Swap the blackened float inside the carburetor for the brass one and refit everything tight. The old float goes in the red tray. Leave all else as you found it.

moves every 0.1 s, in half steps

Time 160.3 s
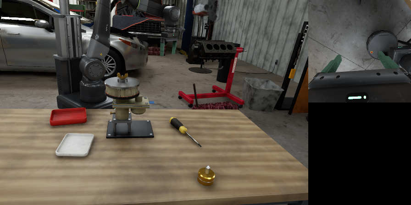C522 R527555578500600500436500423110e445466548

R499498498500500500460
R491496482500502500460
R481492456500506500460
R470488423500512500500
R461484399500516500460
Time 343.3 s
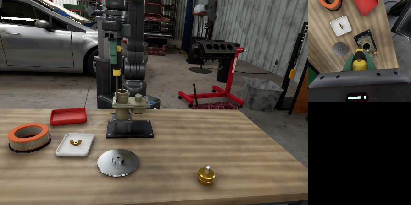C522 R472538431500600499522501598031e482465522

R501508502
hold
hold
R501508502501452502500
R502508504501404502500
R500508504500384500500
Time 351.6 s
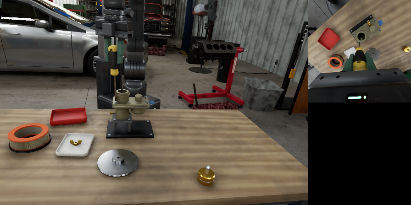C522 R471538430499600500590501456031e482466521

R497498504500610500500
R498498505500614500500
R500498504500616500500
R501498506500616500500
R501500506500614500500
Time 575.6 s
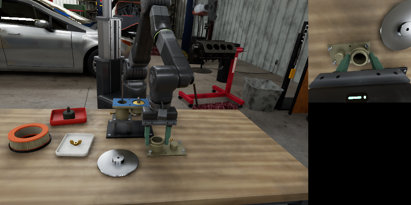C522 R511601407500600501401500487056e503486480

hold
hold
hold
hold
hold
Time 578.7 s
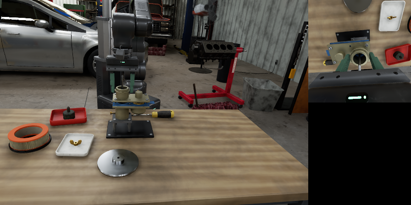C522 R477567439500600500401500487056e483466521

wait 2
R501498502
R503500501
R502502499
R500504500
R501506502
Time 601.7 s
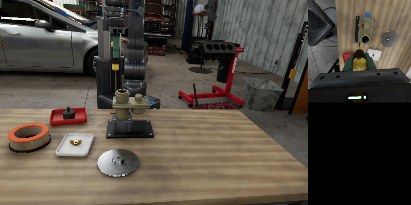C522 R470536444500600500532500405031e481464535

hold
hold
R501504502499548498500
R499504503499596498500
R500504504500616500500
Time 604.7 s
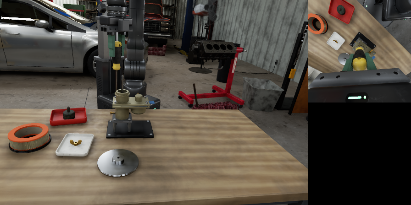C522 R471535444500600500554500584031e481464536

R500498504500384500500
R500498504500384500500
R500498504501386502500
R500500504501386502500
R500500504500384500500
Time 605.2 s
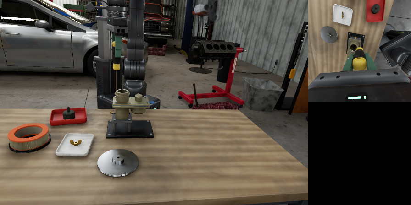C522 R471535445500600500453500588031e481463536

R497498504500384500500
R497498504500386500500
R498498501500386500500
R498500501500384500500
R498500501500384500500
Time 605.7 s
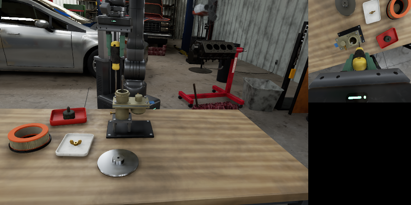C522 R470535445500600500400500500031e481463536

R498498501500384500500
R499498498501386502500
R499500498501386502500
R500500500500384500500
R500498500499384498500
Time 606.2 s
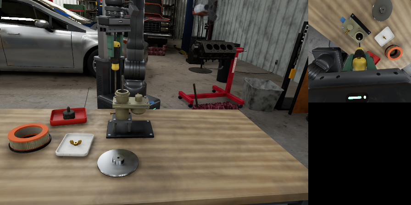C522 R470536445500600500443500418031e481464535

R501498497500384500500
R501498497500386500500
R502500499500394500500
R501506502498432501500
R501512502498474501500
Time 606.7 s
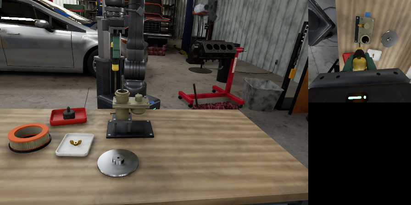C522 R470536444500600500532500405031e481464535

hold
hold
R500504500500548500500
R501504502500596500500
R499504503498616501500
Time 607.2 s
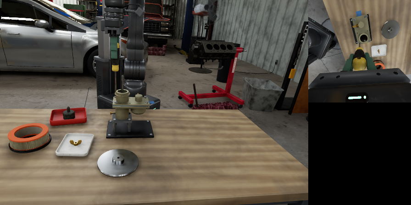C522 R470537444500600500490500401031e481464535

R500504504498618501500
R502504504500618500500
R502504504501616502500
R502504504501616502500
R502504504500618500500
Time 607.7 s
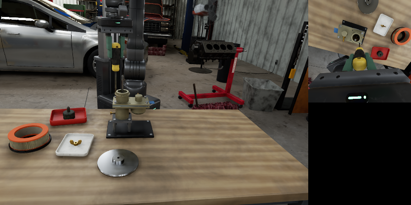C522 R470537445500600499413500451031e481463536

R504504503502618499500
R504504503502618499500
R504504503502618499500
R504504503502618499500
R505504502502618499500
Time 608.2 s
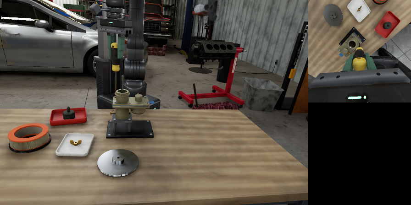C522 R470537445500600499422500563031e481463536

R505504502502618499500
R505504502502616499500
R504504500501616497500
R504504500501618497500
R504504498501618497500
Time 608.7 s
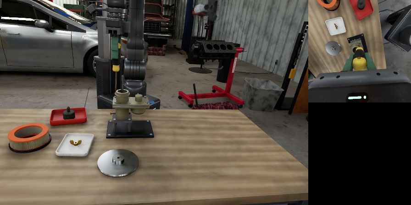C522 R471537445499600500518501598031e481463536

R504504498501618497500
R504504498499618498500
R502504499499618498500
R502504499499610498500
R502498499499570498500
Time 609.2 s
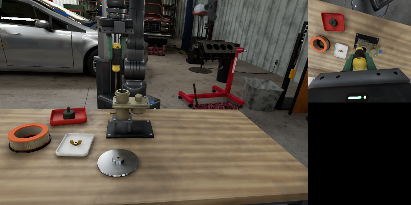C522 R471537444499600500590501543031e481464535

R503492501499518498500
R503490501499458498500
R504494503499412498500
R503498505499390498500
R503498505500386500500
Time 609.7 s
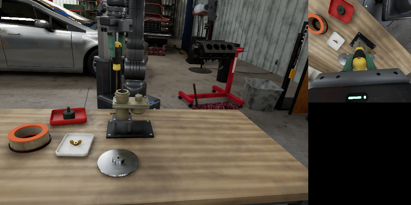C522 R471536444500600500555500584031e481464535

R500498504500384500500
R500498504500384500500
R500500504500386500500
R500500504500386500500
R499498503500384500500
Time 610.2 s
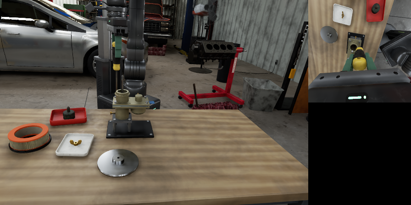C522 R471536445500600500463500593031e481463536

R497498504500384500500
R499498503501384502500
R499498503501386502500
R498498501500386500500
R498500501500384500500
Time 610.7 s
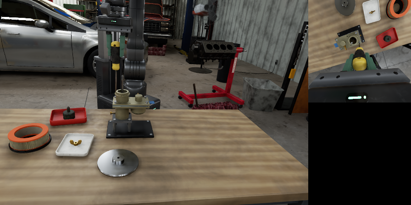C522 R470535445500600500401500512031e481463536

R497500499500384500500
R497500499500384500500
R499498498500386500500
R500498500500386500500
R500498500500384500500
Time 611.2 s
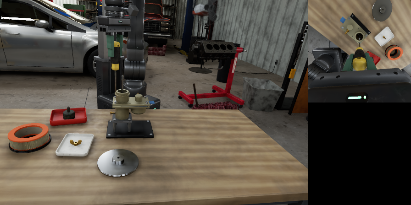C522 R469536445500600500451500413031e481464535

R502500499500384500500
R502500499500384500500
R502500499500392500500
R502506499498432501500
R502512499
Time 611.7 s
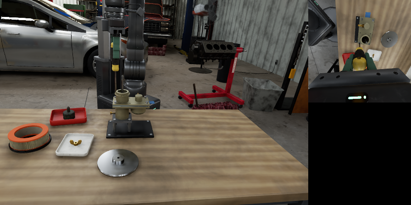C522 R470536444500600500533500405031e481464535

R501508502
hold
hold
R500504500500500500500
hold
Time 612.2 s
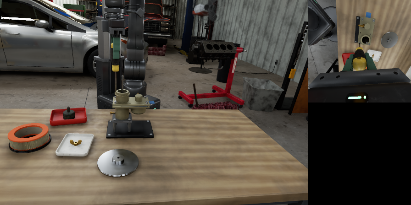C522 R470537444500600500533500406031e481464535

hold
R501504502500548500500
R501504502500596500500
R499504503498616501500
R500504504500618500500
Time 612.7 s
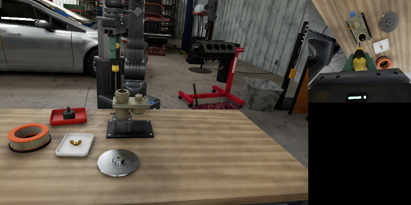C522 R470537445500600500479500402031e481464535

R502504504500618500500
R502504504500616500500
R502504504500616500500
R504504503500618500500
R504504503500618500500
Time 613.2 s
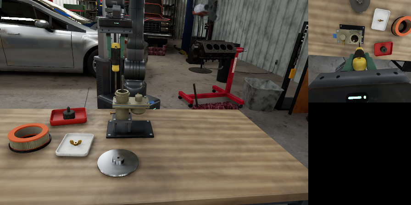C522 R470537445500600499402500482031e481463536

R504504503500618500500
R504504503502618499500
R505504502502618499500
R505504502502618499500
R505504502502618499500
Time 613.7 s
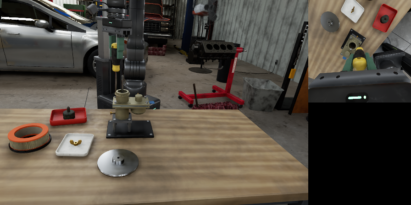C522 R470537445499600499429500571031e481463536

R504504500501616497500
R504504500501616497500
R504504500499618498500
R504504498499618498500
R502504499499618498500
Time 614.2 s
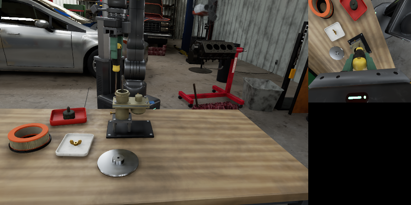C522 R471537445499600500538501593031e481464535

R501504497499618498500
R502504499499618498500
R501504497499610498500
R502498499499570498500
R503492501499518498500
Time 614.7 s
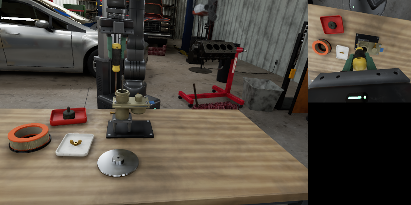C522 R471537444499600501594501534031e481464534

R504490503499458498500
R502494504499412498500
R502498504499390498500
R502498504500386500500
R500498504500386500500
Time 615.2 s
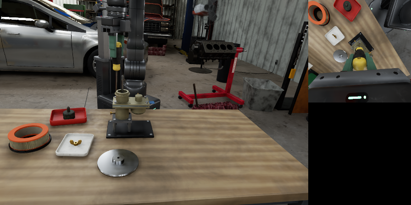C522 R471536444500600500536500593031e481464536

R500498504502384499500
R500498504500384500500
R500500504500384500500
R500500504500386500500
R499498503500386500500
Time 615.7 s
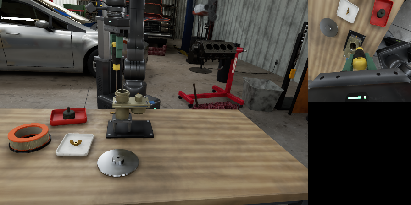C522 R471536445500600500444500583031e481463536

R499498503500384500500
R497498504500384500500
R496500502500386500500
R498500501500386500500
R499498498500384500500
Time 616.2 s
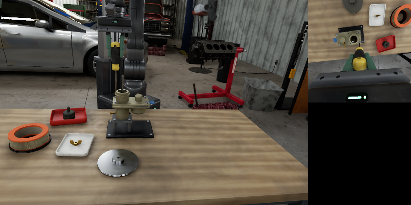C522 R470536445500600500402500480031e481463536

R499498498498384501500
R499498498498384501500
R500498500500384500500
R500500500500386500500
R500500500500386500500
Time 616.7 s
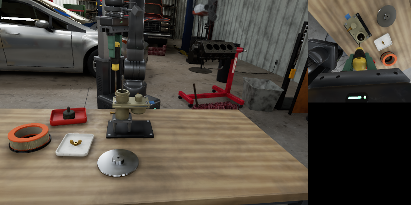C522 R470536444500600500461500408031e481464535

R502498499500384500500
R502500499498392501500
R502506499498432501500
R501512502
R501510502500496500500
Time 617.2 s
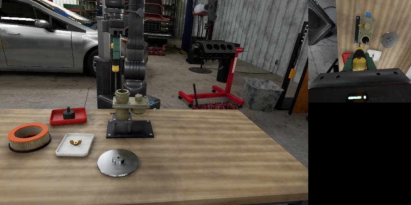C522 R470537444500600500533500405031e481464535

hold
hold
R500504500500548500500
R501504502500596500500
R501504502500616500500
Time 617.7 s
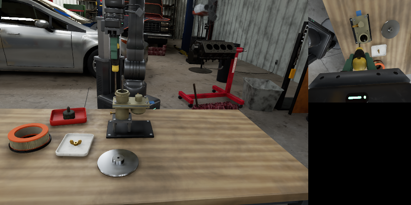C522 R470537444500600500490500401031e481464535

R502504504500618500500
R502504504500618500500
R502504504500616500500
R502504504500616500500
R504504503500618500500
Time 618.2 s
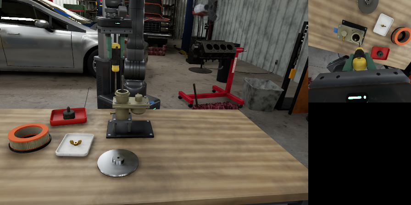C522 R470537445500600499408500461031e481463536

R504504503500618500500
R504504503500618500500
R504504503500618500500
R505504502502616499500
R505504502502616499500
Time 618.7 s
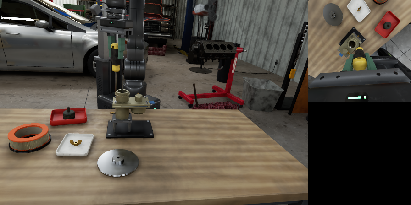C522 R470537445499600500422500562031e481463536

R505504502502618499500
R504504500499618498500
R504504500501618497500
R504504498501618497500
R504504498499618498500
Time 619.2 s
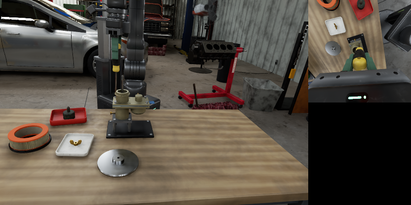C522 R471537445499600500518500598031e481464535

R502504499499616498500
R502504499499616498500
R502504499499618498500
R502504499499610498500
R502498499499570498500
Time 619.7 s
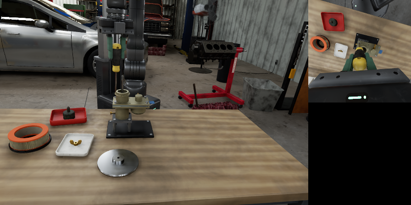C522 R471537444499600500590501544031e481464535

R502490499499520498500
R503490501499458498500
R502494504499410498500
R503498505500390500500
R503498505500386500500
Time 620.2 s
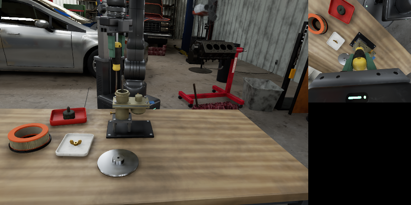C522 R471536444500600500563500578031e481464535

R502500504500386500500
R500500504500386500500
R500498504500384500500
R500498504500384500500
R499498503500384500500
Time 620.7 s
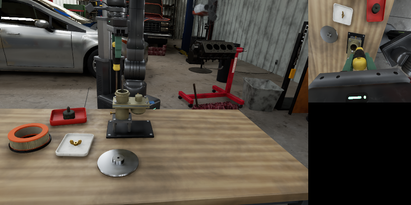C522 R471536445500600500452500588031e481463536

R497498504500386500500
R497498504501386502500
R499500503501384502500
R498500501500384500500
R497498499500386500500
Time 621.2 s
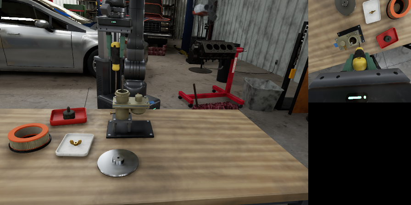C522 R470536445500600500400500501031e481463536

R497498499500386500500
R500500500500384500500
R500500500500384500500
R500498500500384500500
R499498498500384500500
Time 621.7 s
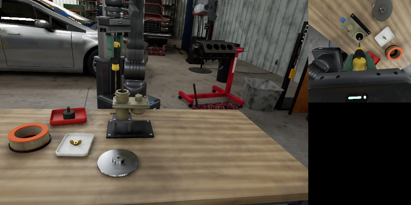C522 R470536445500600500452500412031e481464535

R501498497500386500500
R502500499500386500500
R502500499500392500500
R503506501500432500500
R501512502
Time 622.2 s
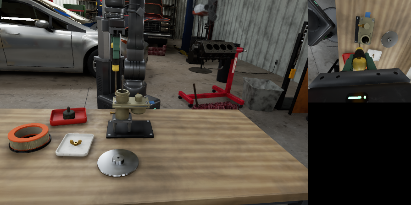C522 R470537444500600500532500405031e481464535

R501510502498496501500
hold
R500504500500500500500
hold
R500504500500506500500
